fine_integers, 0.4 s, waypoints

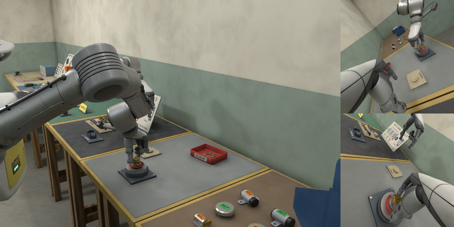R 515 41 61, 0 -2 -100, 57 82 -1, 12, tips 17 31 122, 18 73 124, 6 47 80, -11 43 71. L 586 323 158, 1 -2 -100, -50 87 -2, 45, tips 12 -9 134, 16 -92 135, 7 -47 80, -11 -43 71. Base. Camera 420 -1002 556, 20 93 -29, 98 -22 -1
51476,4141,6130,9443,29912,-258,1243,1651,3121,12204,1782,7261,12422,629,4707,7954,-1072,4339,7149,58642,32253,15771,-8031,30300,-345,4476,1171,-869,13404,1607,-9214,13549,689,-4717,8035,-1108,-4330,7083,0,0,0

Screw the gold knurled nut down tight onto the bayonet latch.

51722,4103,6163,8235,30303,-38,0,1660,4050,11956,1891,6072,11954,728,4713,7562,-1072,4339,6849,58640,32201,15786,-8029,30303,-324,4492,1157,-882,13405,1609,-9232,13549,690,-4718,8046,-1110,-4329,7093,-6,4,-1
